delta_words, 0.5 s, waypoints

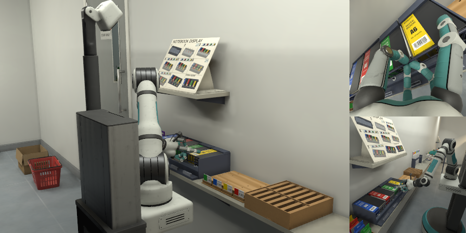R 49 536 1812, 76 42 50, -36 91 -21, 5, tips 0 -9 132, 90 -29 145, 7 8 132, -8 9 132, -89 -29 145. Base. Camera 637, 0 19 98, 100 2 0

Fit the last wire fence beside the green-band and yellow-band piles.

R left 1 down 3 near 1 close 5t500503498i500500500m497497497r502497497l500500500
